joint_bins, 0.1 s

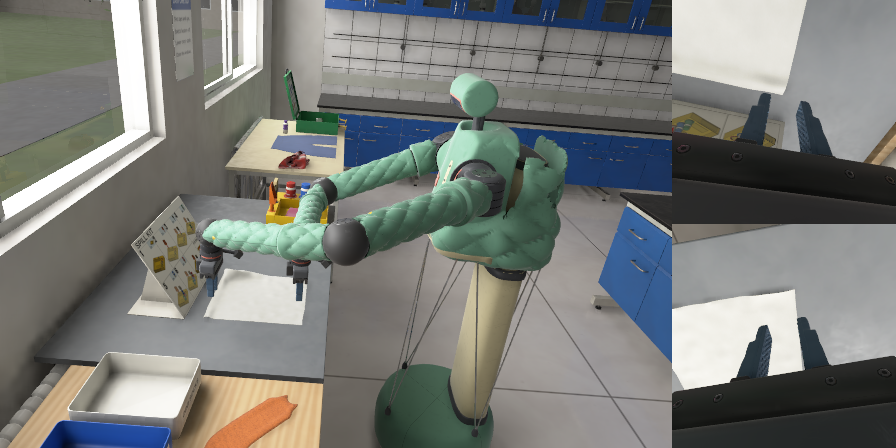R joints 68 -3 -84 88 67 -96 84, 630 321 111, 0 0 -100, -9 100 0, 30. L joints 87 43 -103 79 90 -75 -144, 913 334 111, 0 0 -100, 0 100 0, 30. Torso joints 759. Base. Camera 544 1641 978, -1 -91 -42, -100 -2 8

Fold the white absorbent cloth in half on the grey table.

127 128 129 129 127 129 132 70 128 128 128 128 128 128 128 71 128 128 128 128
